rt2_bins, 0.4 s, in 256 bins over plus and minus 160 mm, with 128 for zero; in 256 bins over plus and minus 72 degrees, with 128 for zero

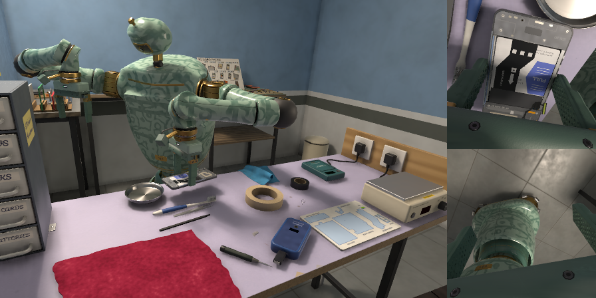R 411 -184 176, 0 -1 -100, 1 -100 1, 110. L 453 272 59, 1 0 -100, -52 -85 0, 74. Base. Camera 1108 623 419, -89 -31 -34, -35 94 5

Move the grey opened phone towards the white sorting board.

0 128 128 128 128 128 128 0 101 146 117 129 128 104 90 128 128 128
